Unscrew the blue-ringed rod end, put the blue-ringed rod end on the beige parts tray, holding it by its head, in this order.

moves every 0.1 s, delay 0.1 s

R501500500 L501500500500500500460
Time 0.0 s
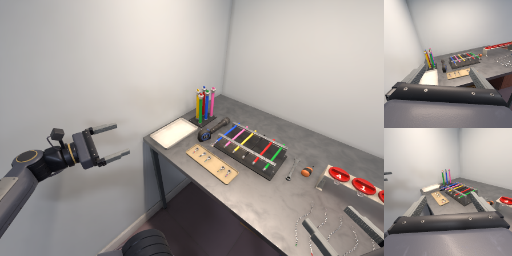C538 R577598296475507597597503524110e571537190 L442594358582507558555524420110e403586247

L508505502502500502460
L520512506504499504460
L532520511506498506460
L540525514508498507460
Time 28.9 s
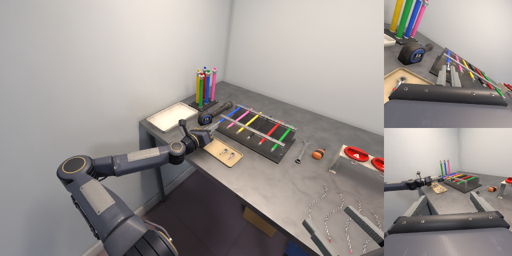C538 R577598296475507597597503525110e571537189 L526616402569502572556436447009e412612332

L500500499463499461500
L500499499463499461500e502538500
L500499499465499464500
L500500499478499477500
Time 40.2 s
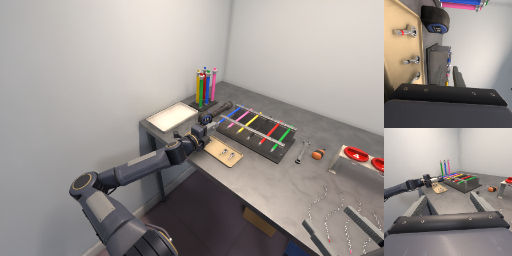C538 R577599296475507597597503525110e571537189 L526616402569502572505400498024e413627332

L500499499536501537500
L500499499537501539500e497461499
L500499499537501539500
L500499499537501539500e503460499
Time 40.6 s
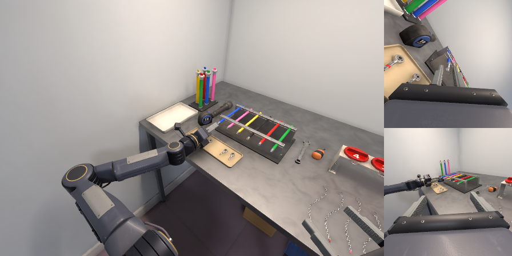C538 R577598296475507597597503525110e571537189 L526616402569502572552430451024e412612332

L500499499537501538500
L500499499537501539500
L500499499536501538500e510460498
L500499499536501538500
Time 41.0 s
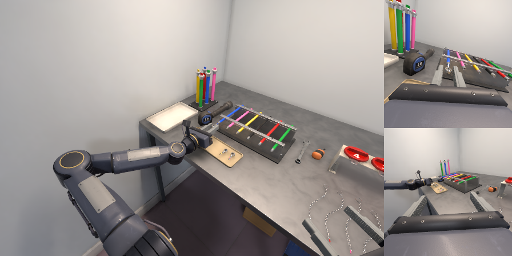C538 R577598296475507597597503525110e571537189 L526616402569502572572501431024e415596331

L500499499537501539500
L500499499536501538500e518461497
L500499499536501538500
L500499499537501539491e523462497
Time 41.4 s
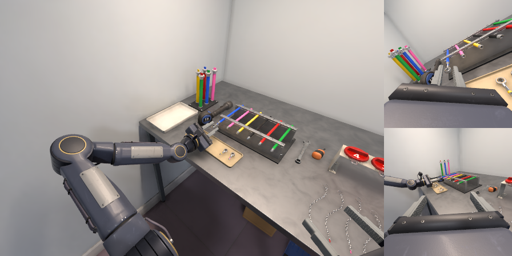C538 R577598296475507597597503525110e571537189 L526616402569502572549572451024e422579330

L500499499536501538500
L500499499534501536500e524470497
L500499499522500523500
L500498499509500509500
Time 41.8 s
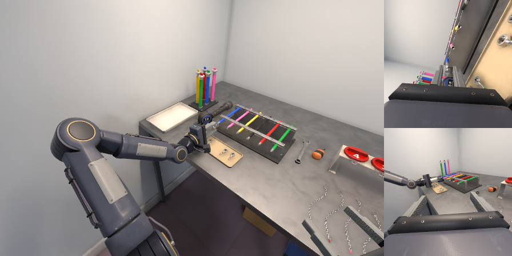C538 R577598296475507597597503525110e571537189 L526616402569502572502600496015e430568329

hold
L499500500499500500485
L500499499
hold
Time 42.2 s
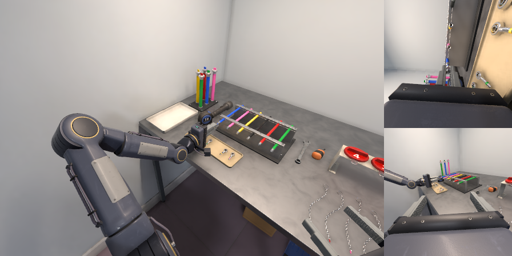C538 R577598296475507597597503525110e571537189 L526616402569502572498600499009e430568329

hold
L500500499498500497500
L500500499485500484500
L500500499471499470500e482522503
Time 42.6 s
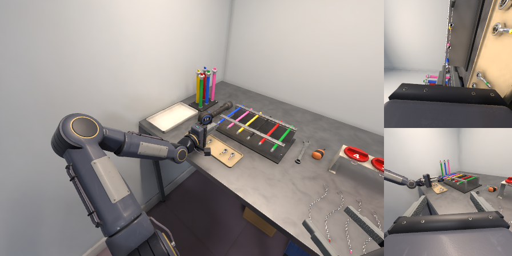C538 R577598296475507597597503525110e571537189 L526616402569502572502600496009e428570329

L500500499464499462500
L500500499462499460500e478534503
L500500499462499460500
L500500499463499461500
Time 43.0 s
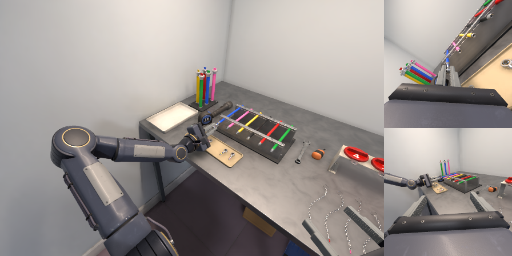C538 R577598296475507597597503525110e571537189 L526615402569502572550570450009e420583330

L500500499463499461500e483539503
L500500499462499460500
L500500499462499460500
L500500499462499460500e492538502
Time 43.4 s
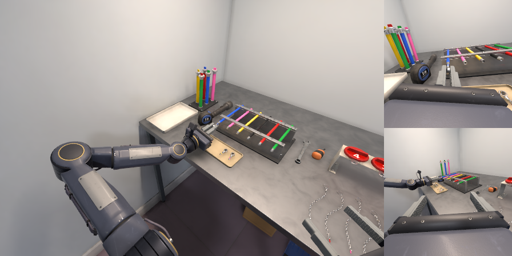C538 R577598296475507597597503525110e571537189 L526616402569502572572499431009e414600332

L500500499463499461500
L500500499463499461500
L500500499463499461500e498537502
L500500499464499462500
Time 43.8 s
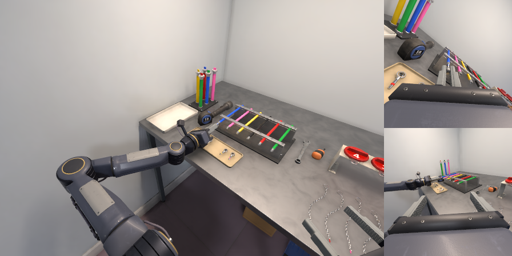C538 R577598296475507597597503525110e571537189 L526616402569502572551428452009e412615332

L500499499463499461500
L500499499465499464515
L500499499478500477500e504522500
hold
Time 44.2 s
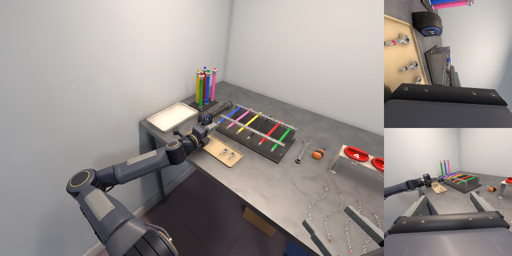C538 R577598296475507597597503525110e571537189 L526616402569502572504400499009e413629332

hold
hold
hold
L500499499503500503500
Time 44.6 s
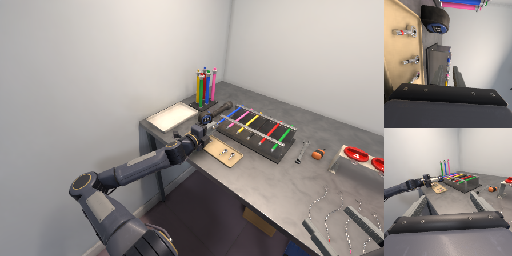C538 R577599296475507597597503525110e571537189 L526616402570502572501400502024e413629332

L500499499515500516500
L500499499529500530500e495467500
L500499498536501538500
L500499498537501539500
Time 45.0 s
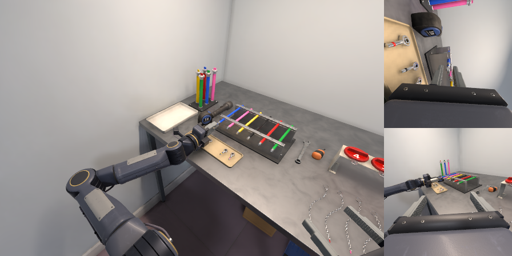C538 R577598296475507597597503525110e571537189 L526615402569502572529408474024e412618332

L500499499537501539500
L500499499537501538500
L500499499537501539500e506461499
L500499499536501539500
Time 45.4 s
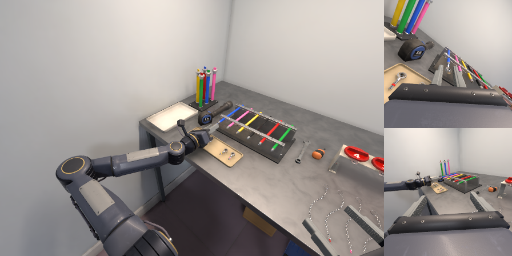C538 R577598296475507597597503525110e571537189 L526615402569502572567463436024e413603332

L500499499537501539500
L500500499536501538500e512464498
L500499499536501538500
L500498499536501538500e518460497
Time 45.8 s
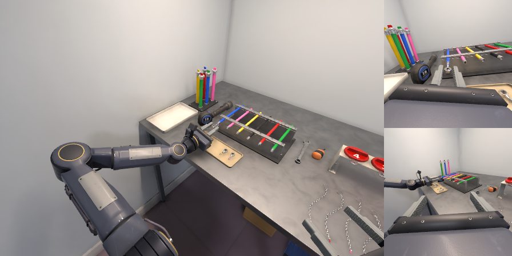C538 R577598296475507597597503525110e571537189 L526616402569502572566539436024e418587331

L500499499537501539500
L500499499537501539491e524463497
L500499499537501539500
L500499499534501536500e523471496
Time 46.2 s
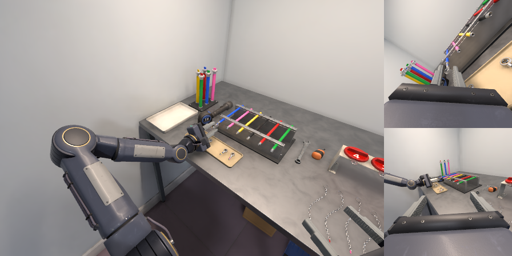C538 R577598296475507597597503525110e571537189 L526616402569502572526593473024e427572329

L500499500521501523500
L500499499508500509500
L499499499
L499499499500500500485
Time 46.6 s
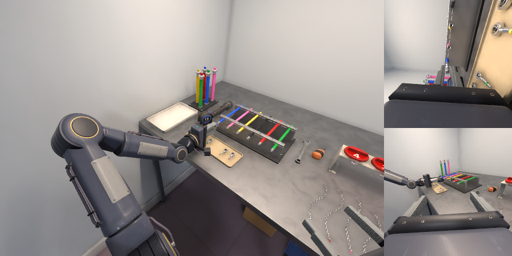C538 R577598296475507597597503525110e571537189 L526616402569502572498600499015e431567328

hold
hold
hold
L500500499497500497500
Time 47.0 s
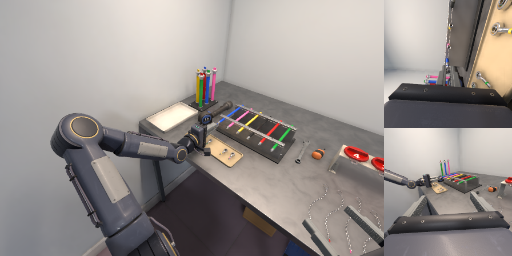C538 R577598296475507597597503525110e571537189 L526615402569502572498600499009e430567328

L500500499485499484500e491510502
L500500499471499470500e483521503
L500500499465499463500
L500500499462499460500e476535504
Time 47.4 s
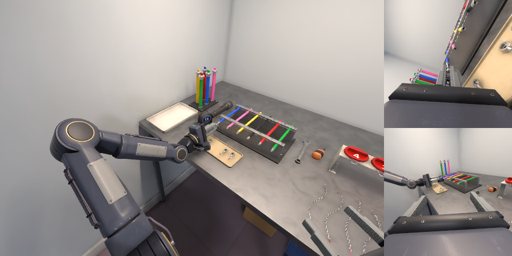C538 R577598296475507597597503525110e571537189 L526616402569502572533588466009e424575330

L500500499462499460500
L500500499462499460500e480539503
L500500499463499460500
L500500499464499461500e485539502
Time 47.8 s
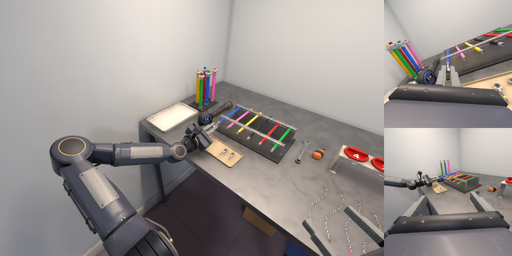C538 R577598296475507597597503525110e571537189 L526616402569502572569528433009e416591331

L500500499463499461500
L500500499463499461500
L500500499462499460500e492538501
L500500499463500461500
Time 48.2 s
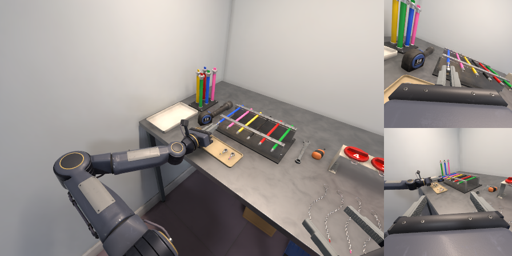C538 R577598296475507597597503525110e571537189 L526616402569502572564451440009e412607332

L500500499463499462500
L500500499462499460500e500536501
L500500499463499461500
L500500499466499464500
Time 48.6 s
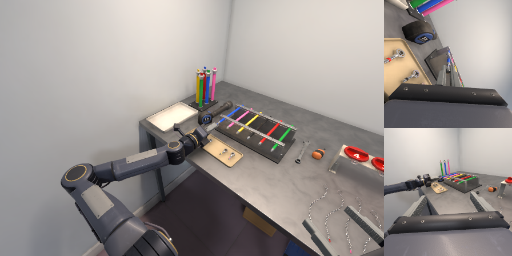C538 R577598296475507597597503525110e571537189 L525615402569502572522404481009e412622332

L500500499477499477500
L500500499491500491500
hold
hold
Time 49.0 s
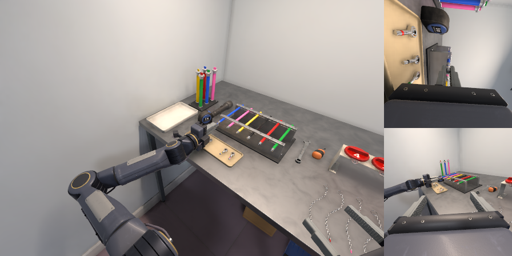C538 R577598296475507597597503525110e571537189 L525615402569502572501400502009e413628332

L500499499500500500515
hold
hold
hold
L500499499503500503500
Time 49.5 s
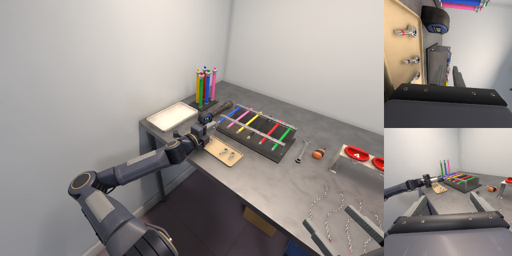C538 R577598296475507597597503525110e571537189 L525615402569502572501400502024e413628332

L500499499516500516500
L500499499529501530500
L501499498536501538500e496459500
L500499499537501539500
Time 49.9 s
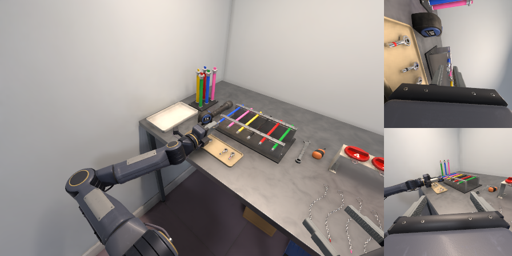C538 R577598296475507597597503525110e571537189 L525615402569502572529408475024e412618332

L500499499538501539500
L500500499537501539500
L500499499536501539500e507459499
L500498499536501538500
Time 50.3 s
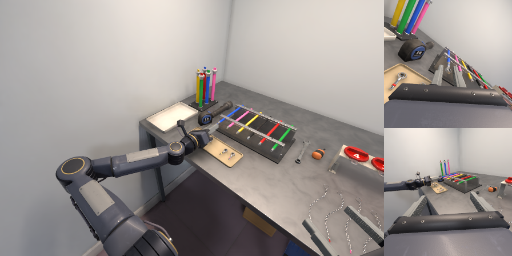C538 R577598296475507597597503525110e571537189 L526616402569502572568464436024e413602331

L500499499536501537500e510462498
L500499499537501538500
L501499499537501539500
L500499499536501538500e519462498
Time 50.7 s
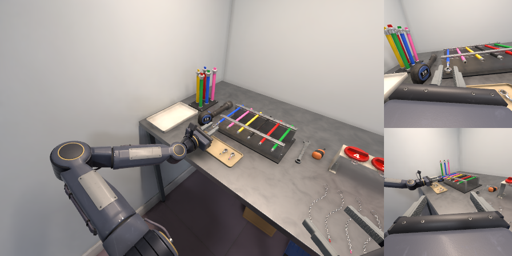C538 R577598296475507597597503525110e571537189 L525616402569502572566539436024e418587330

L500499499537501539500
L500499499537501539491e523463497
L500499499536501538500
L500499499534501535500e523471496
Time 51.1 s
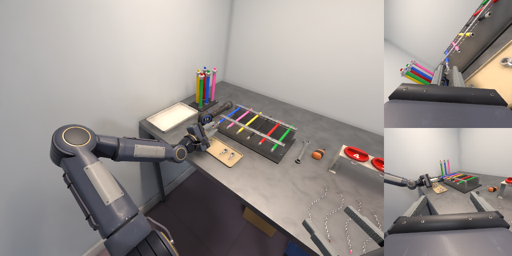C538 R577598296475507597597503525110e571537189 L526616402569502572526593473023e427572329

L500499499522500523500
hold
hold
L499499499500500500485
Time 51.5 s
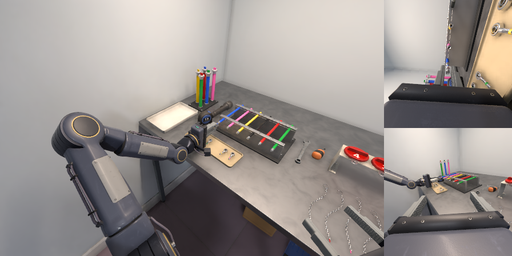C538 R577598296475507597597503525110e571537189 L526615402569502572499600499015e431567328

hold
hold
hold
L500500499497500497500
